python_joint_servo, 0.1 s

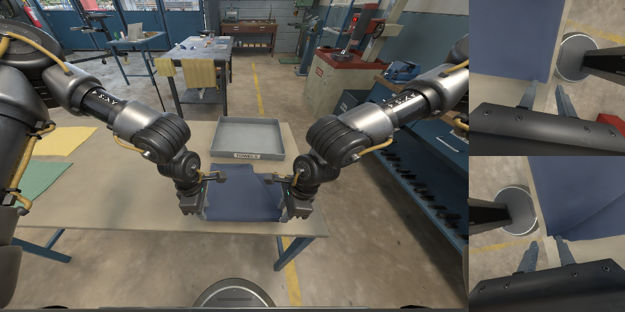R joints 115 25 -122 139 -51 0 110, 354 -155 928, -4 14 -99, 100 -3 -4, 35. L joints 113 16 -118 133 -51 3 111, 363 97 928, -5 -14 -99, -100 3 5, 36. Torso joints 706. Base. Head 0 45. Camera 131 0 1404, 71 0 -71, 0 -100 0
right.servo_j([2.014, 0.433, -2.129, 2.432, -0.890, -0.003, 1.923])
right.gripper.move(0.035)
left.servo_j([1.979, 0.281, -2.055, 2.323, -0.893, 0.050, 1.939])
left.gripper.move(0.036)
torso.move(0.706)
base.move(0.000, 0.000, 0.000)
head.move(-0.001, 0.785)

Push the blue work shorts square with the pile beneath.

right.servo_j([2.049, 0.508, -2.142, 2.423, -0.906, 0.039, 1.848])
left.servo_j([2.009, 0.343, -2.063, 2.321, -0.905, 0.081, 1.881])
